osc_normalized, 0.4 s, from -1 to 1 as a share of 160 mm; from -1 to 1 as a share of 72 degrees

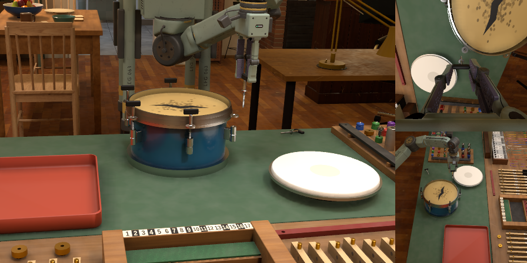R 773 89 250, 0 0 -100, -99 -11 0, 35. Base. Camera 2029 -320 554, -92 21 -33, 21 98 4

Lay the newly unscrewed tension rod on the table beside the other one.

[-0.129, 0.266, -0.120, -0.002, 0.003, -0.427, 0.48, 0.000, 0.000, 0.000]
